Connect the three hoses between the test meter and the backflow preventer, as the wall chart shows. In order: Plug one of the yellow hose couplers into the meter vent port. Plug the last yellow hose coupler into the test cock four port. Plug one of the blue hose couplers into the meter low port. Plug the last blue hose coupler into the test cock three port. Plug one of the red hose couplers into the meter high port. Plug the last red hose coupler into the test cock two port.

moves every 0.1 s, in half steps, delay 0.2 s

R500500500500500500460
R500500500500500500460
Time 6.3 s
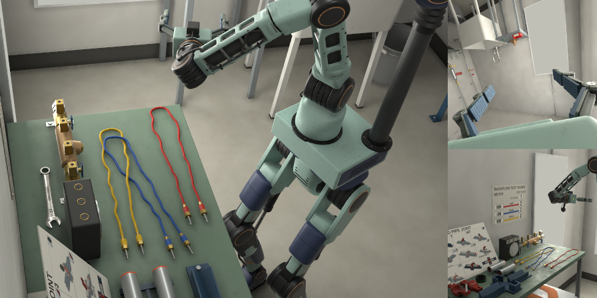C546 R518761626503513599400507502138e587701565

R500500500500500500460
R500500500500500500460
R500500500500500500460
R500500500500500500460
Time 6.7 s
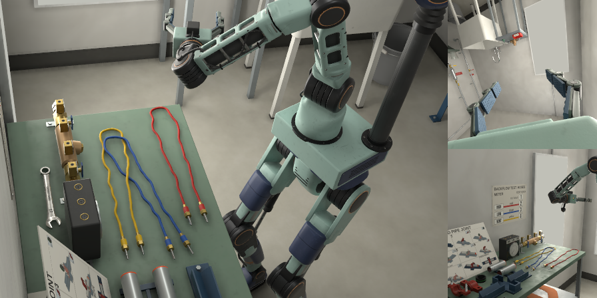C546 R518761626503513599400507502099e587701565

R500500500500500500460
R500500500500500500460
R500500500500500500472
hold
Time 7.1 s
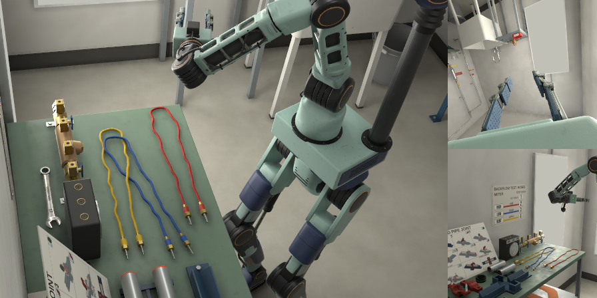C546 R518761626503513599400507502041e587701565

hold
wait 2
R501506499499500501500
R502518496494504505500
R506532492488508511500
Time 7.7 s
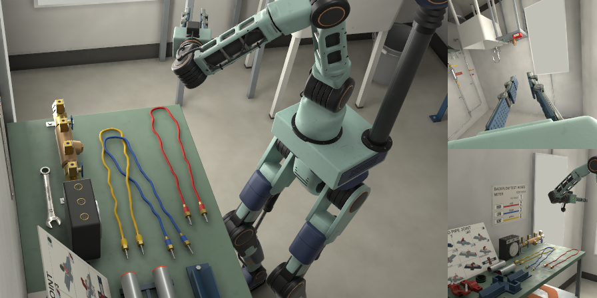C546 R518762626503513599400507502028e587701565

R509548486482512516500
R512566481479518522500e479508495
R513582472475522526500e473512495
R516596461470528530500e472512493
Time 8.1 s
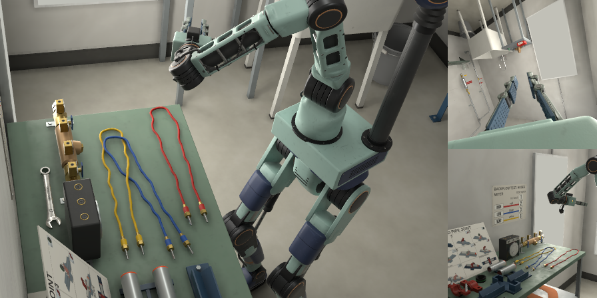C546 R520772623509525596401496511028e583703564

R518608448466536537500e468514494
R519616434464544538500e465518497
R516624420461552538500e460520498
R514626403461558538500e457520501
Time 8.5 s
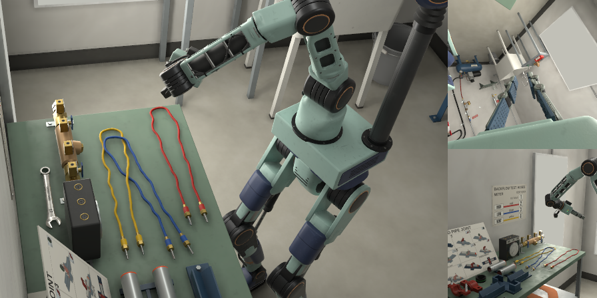C546 R524794612523550583411477539028e576706562

R511622387463568539500e456522505
R506616373463576537500e454524509
R496606363463582531500e454524515
R487592355465586527500e454524518
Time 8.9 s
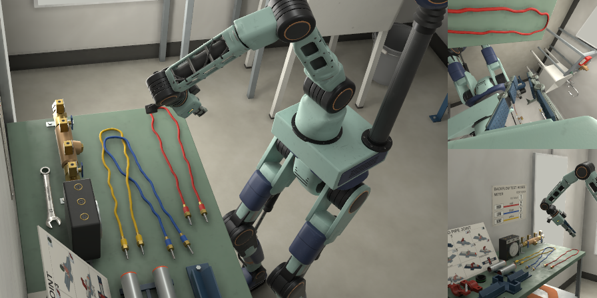C546 R526821588539577550450472582028e566712562

R476576352467590520500e454526521
R466558353468592513500e456526524
R454542358471592507500e459526526
R444526367473590500500e462524529
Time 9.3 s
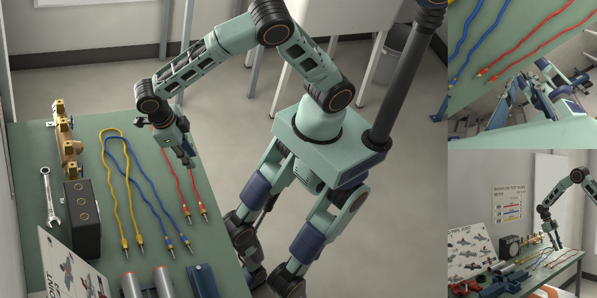C546 R521838556544590503516489598028e556718565

R439512383473586495500e465524530
R434502398473580492500e468522530
R433496415476572489500e472520528
R437490431479564486500e476518527
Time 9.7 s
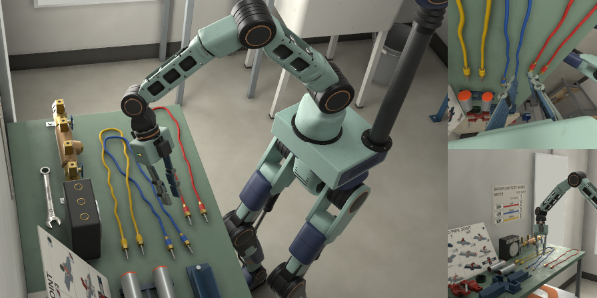C546 R508842530535585461572503570028e548724570

R443488446482554486500e481514523
R452486460485542489500e486510518
R466490474489528494500e491506514
R479494486492518497500
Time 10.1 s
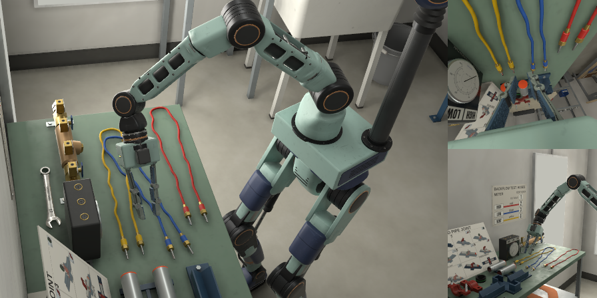C546 R496839518523576439594501535028e543728575

R490496495496508498500
hold
hold
R500500500
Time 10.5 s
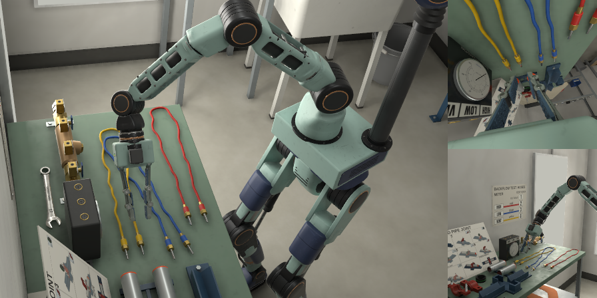C546 R493839516519573435596500528028e542728576

hold
R500516497
R502538493
R502556490
R502564490500502500500
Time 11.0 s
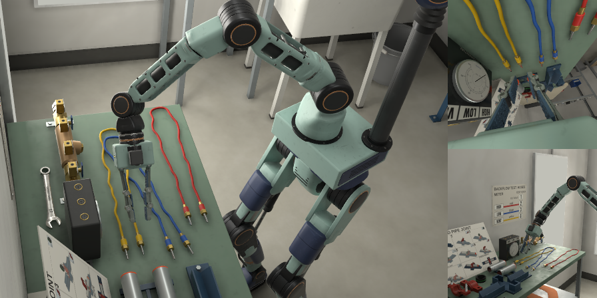C546 R493842515519573435596500528028e541731576

R502560493
R502552496
R500540497
R501530499
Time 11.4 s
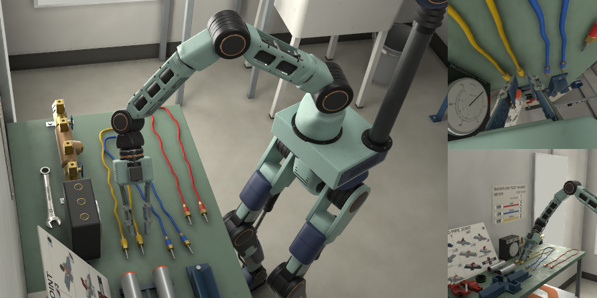C546 R493855514519573434596500527028e536738574

R501520501
R500520500503500500490
R500520500503500500490
R500520500503500500490
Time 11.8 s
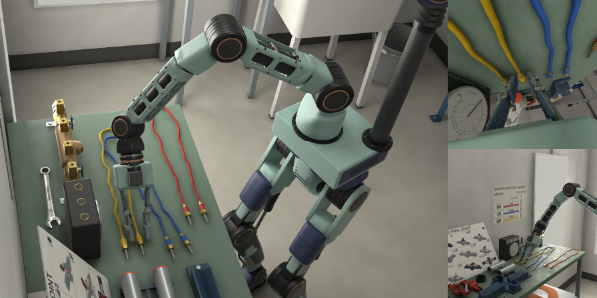C546 R493857513519572434596500527027e535740575

R500520500503500500490
R499518501503500500491
R499518501503500500492
R499518501504500502492
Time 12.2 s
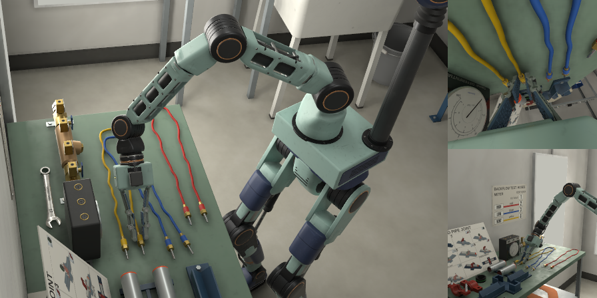C546 R494857513519572433596500528015e534741575

R499518501504500502493
hold
hold
hold
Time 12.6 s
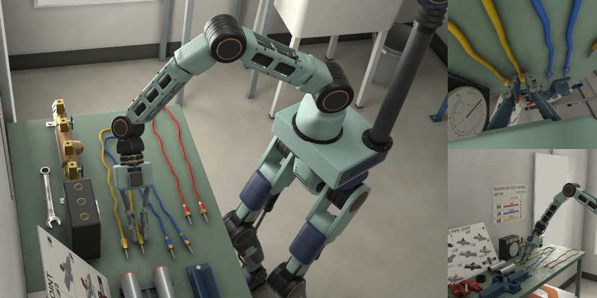C546 R494857513519572433596500528014e535740575

hold
R499474501500498506500
R496432501497496514500
R487402501494488532500
R476406506494480549500
R467424508496476558500
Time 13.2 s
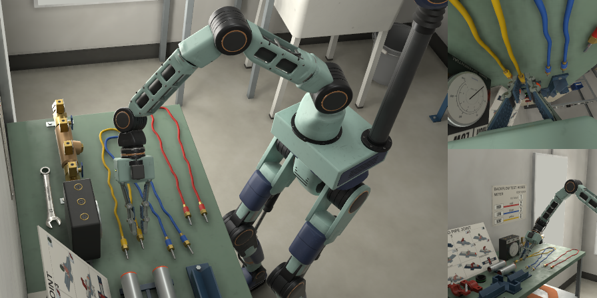C546 R492845514512573433594513531014e541730577

R464434511500476559500
R464438508503476560500
R463440510507476561500
R463440510511476560500
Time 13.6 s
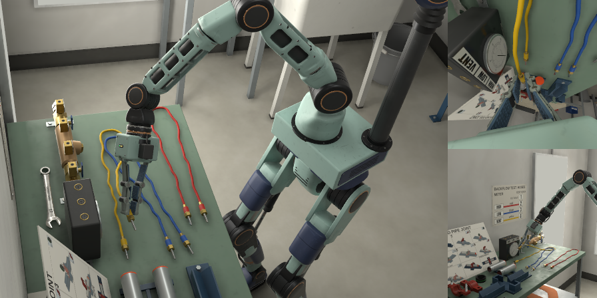C546 R485830516492574433572551547014e550718583

R466440510516476559500
R466440510522476556500
R464442511527476556500
R464442508530476554500
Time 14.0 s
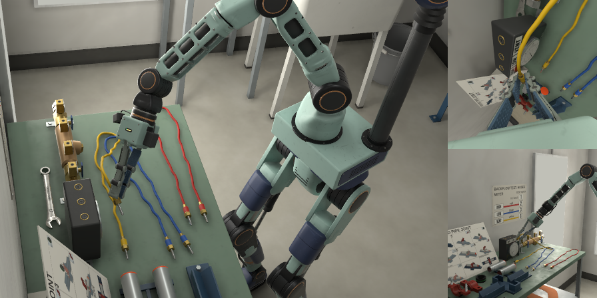C546 R477817518471573438535568564014e560710586

R464444505533476551500
R463450496537476550500
R462462488540478547500
R461476493543478544500
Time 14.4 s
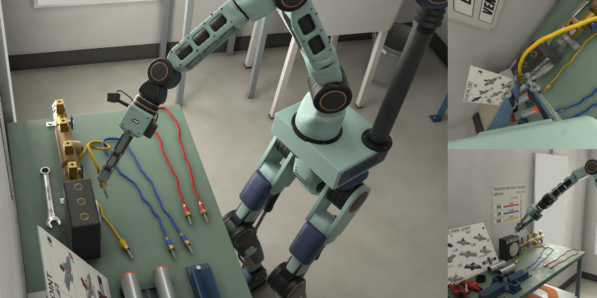C546 R469805519453572449496556583014e568705584

R459484502548478540500
R461486519547480533500
R470490530544484527500
R482514525532490520500
